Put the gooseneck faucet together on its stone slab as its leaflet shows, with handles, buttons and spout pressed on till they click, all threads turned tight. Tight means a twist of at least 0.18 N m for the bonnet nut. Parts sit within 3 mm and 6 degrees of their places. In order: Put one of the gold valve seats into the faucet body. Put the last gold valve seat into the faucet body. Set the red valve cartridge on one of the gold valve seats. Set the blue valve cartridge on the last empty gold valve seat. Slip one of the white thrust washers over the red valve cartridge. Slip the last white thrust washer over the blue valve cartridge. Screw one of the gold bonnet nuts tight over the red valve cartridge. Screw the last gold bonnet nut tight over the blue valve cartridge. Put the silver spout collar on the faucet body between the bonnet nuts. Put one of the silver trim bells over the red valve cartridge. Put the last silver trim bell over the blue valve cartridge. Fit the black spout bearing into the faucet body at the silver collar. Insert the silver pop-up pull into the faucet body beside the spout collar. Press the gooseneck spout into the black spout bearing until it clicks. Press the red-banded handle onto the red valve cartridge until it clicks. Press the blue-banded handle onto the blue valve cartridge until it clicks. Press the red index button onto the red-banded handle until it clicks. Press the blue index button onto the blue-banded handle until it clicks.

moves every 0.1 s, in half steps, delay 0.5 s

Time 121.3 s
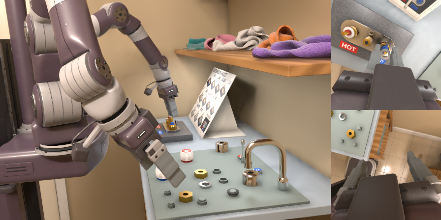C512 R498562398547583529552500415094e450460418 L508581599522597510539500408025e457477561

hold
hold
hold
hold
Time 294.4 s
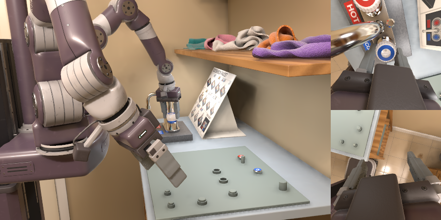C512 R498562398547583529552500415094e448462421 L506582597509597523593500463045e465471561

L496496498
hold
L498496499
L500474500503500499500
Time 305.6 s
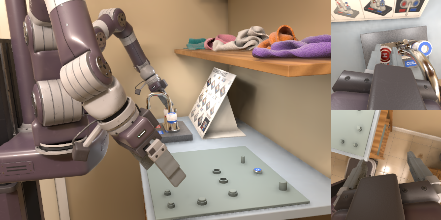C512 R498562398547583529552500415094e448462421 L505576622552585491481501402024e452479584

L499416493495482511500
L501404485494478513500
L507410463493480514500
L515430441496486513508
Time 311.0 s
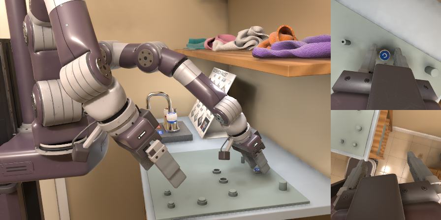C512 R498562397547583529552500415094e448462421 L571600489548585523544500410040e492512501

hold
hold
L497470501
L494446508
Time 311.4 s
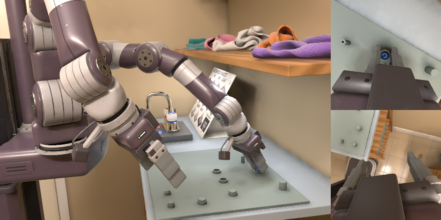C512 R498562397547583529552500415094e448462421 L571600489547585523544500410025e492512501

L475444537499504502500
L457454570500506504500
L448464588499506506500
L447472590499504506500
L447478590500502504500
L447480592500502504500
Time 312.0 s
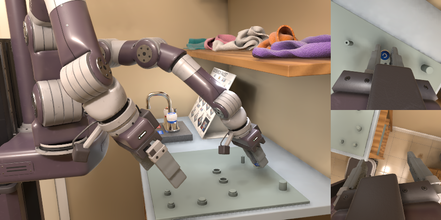C512 R498562397547583529552500415094e448462421 L570594489548585523544500410025e491508502

Re500502500 L447480592e471452550
L447480592499498502500
L447480592
L447482592499496502500
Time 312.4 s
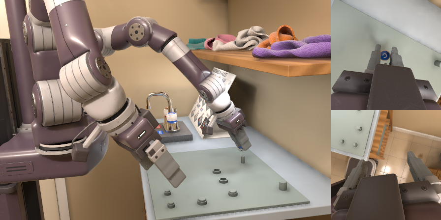C512 R498562398547583529552500415094e448462421 L561586506546586520539500408025e484492513

L447482592501494503500
L447480590501494503500
L448480593500492500500
L448480593500490500500
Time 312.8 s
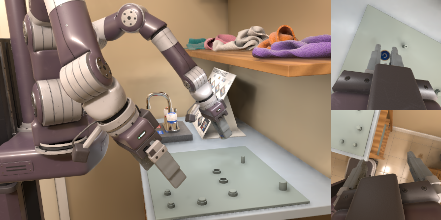C512 R498562397547583529552500415094e448462421 L550582525545587518538500408025e477481524

L447480592500490500500
L448480593503488499500
L448480595503488499500
L446480594503486499500
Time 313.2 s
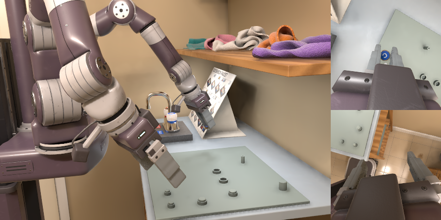C512 R498562397547583529552500415094e448462421 L538578545544588519541500409025e468475534

L448482593504486497500
L448482593504484497500
L448484593504484497500
L451492587505486498500
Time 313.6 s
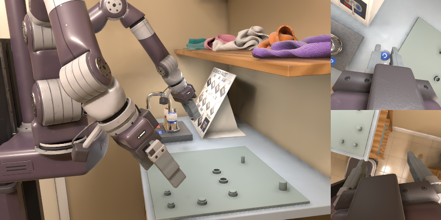C512 R498562398547583529552500415094e448462421 L527574564544587522547499412025e459470542

L463508567504490500500
L479520539503494499500
L490516520
hold
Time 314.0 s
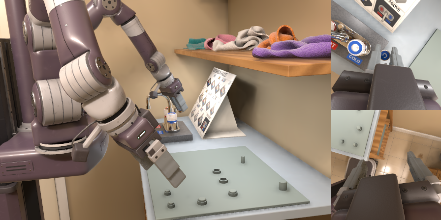C512 R498562398547583529552500415094e448462421 L516570584543586528555499417025e452467548

hold
hold
L500502500
L498506499
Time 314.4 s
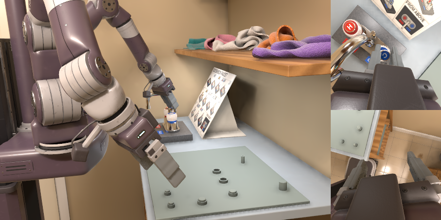C512 R498562398547583529552500415094e448462421 L508572599542585533561500421025e449470553

L498512499
L498518499
L500512500
hold
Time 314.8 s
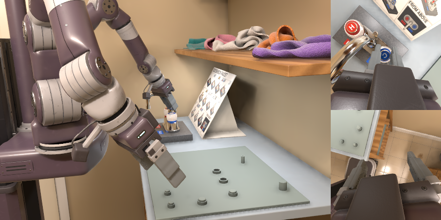C512 R498562398547583529552500415094e448462421 L508572599542585533561500421025e449470553

L498500499
hold
hold
L499508502
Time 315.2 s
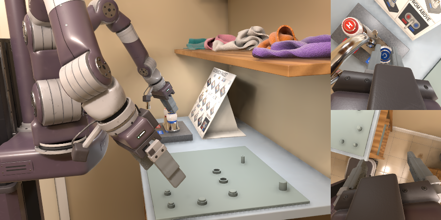C512 R498562398547583529552500415094e448462421 L508575599542585533561500421025e449473553

L499514502
L497522501
L499528502
L499528502
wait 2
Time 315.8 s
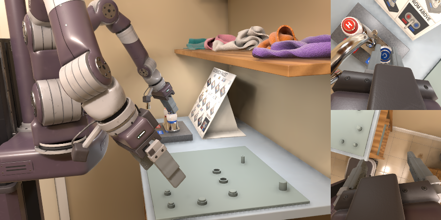C512 R498562397547583529552500415094e448462421 L508575599542584533561500421025e449473553

L497510501
L497498501
L499494502498500504500
hold
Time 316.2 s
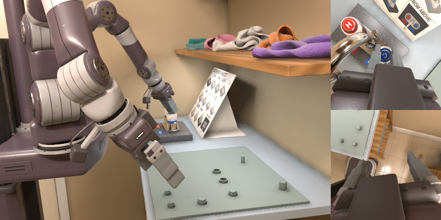C512 R497562397548583529552500415094e448462421 L508576599543583534562500421025e448475552

hold
L498494499501500498510
L497494501500500500508
hold
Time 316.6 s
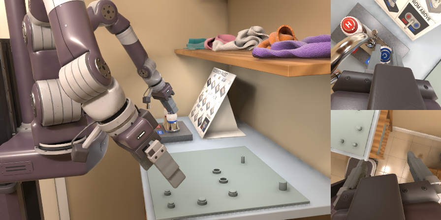C512 R498562398547583529552500415094e448463421 L508576599542584533562500421025e449474552

L500500500
L501496498
L496474494
L489450486
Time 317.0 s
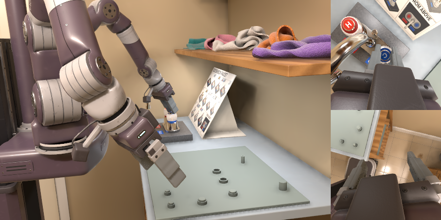C512 R498562398547583529552500415094e448462421 L508576599542585533562500421033e449473553

L480436468
L472432453500500500538
L469438449
L470448452
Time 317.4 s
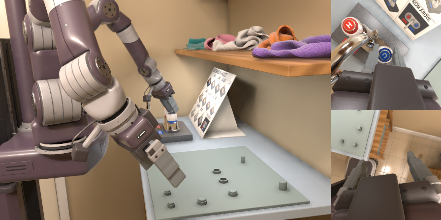C512 R498562398547583529552500415094e448462421 L508574599542585533562500421033e449470552

L470454452
L469456449e433480454
L470460448e425496453
L473478454
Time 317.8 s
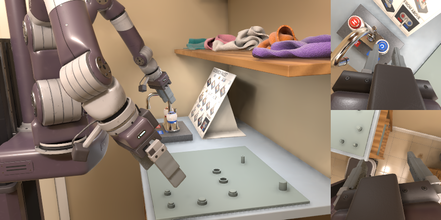C512 R498562398547583529552500415094e448462421 L504562592542585533562500421044e444460547

L480492468
L492500485
hold
hold
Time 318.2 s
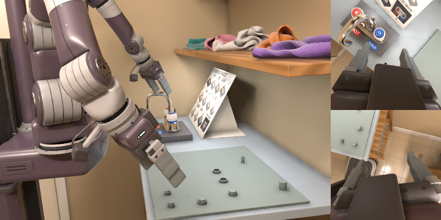C512 R498562398547583529552500415094e448463422 L496549580542584534562501421071e427453535

hold
hold
hold
L498500499
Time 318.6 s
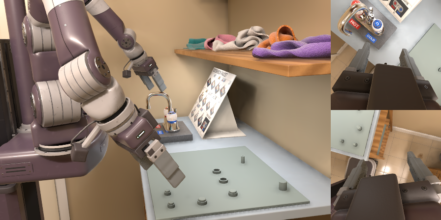C512 R498562397547583529552500415094e448463422 L493547575542584533562500421071e422453533

hold
L500500500
hold
hold
hold
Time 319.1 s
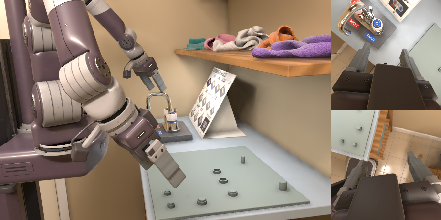C512 R498562397547583529552500415094e448463422 L493548575542585533562500421071e423453533

hold
hold
hold
hold
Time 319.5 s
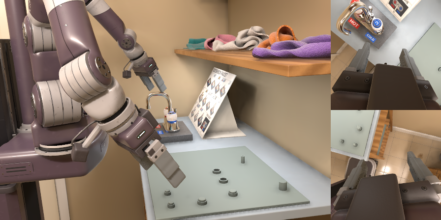C512 R498562398547583529552500415094e448463422 L493548574542585533562500421071e423453533

hold
hold
hold
hold
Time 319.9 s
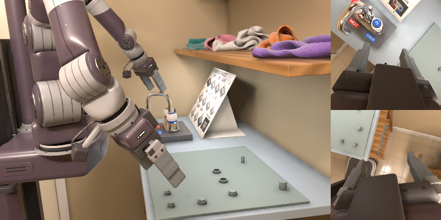C512 R498562398547583529552500415094e448463422 L493548574542585533562500421071e423453533

hold
hold
hold
hold
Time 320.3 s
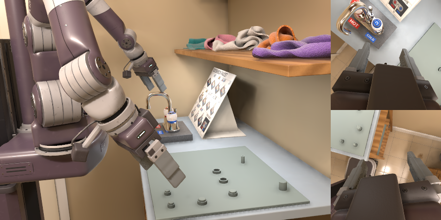C512 R498562398547583529552500415094e448463422 L493548574542585533562500421071e423453533

done
